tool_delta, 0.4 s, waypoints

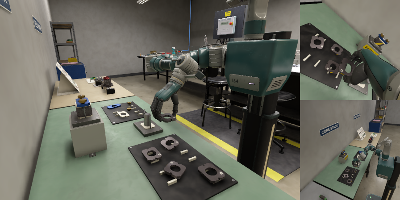R 60 275 632, 0 100 0, -89 0 -45, 51, tips 15 14 124, 21 80 125, 4 80 125, -13 79 122, -28 76 109. Base. Camera 390, -1 31 95, 100 3 0

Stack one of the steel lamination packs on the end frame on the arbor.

R345518507500499500485t500515498i500490499m500495499r501498500l500500500 B500500500
